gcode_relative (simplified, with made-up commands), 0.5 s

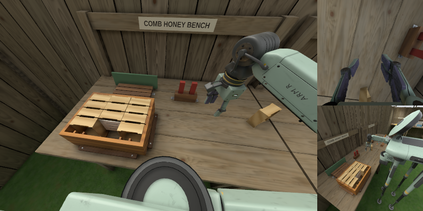R 566 -185 166, 8 1 -100, 95 29 8, 59. Base. Head 8 49. Camera 233 11 518, 65 9 -75, 14 -99 0

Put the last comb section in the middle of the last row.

G91 G1 X27.1 Y-115.5 Z-0.1 A-0.2 B2.0 C6.0 S59.3
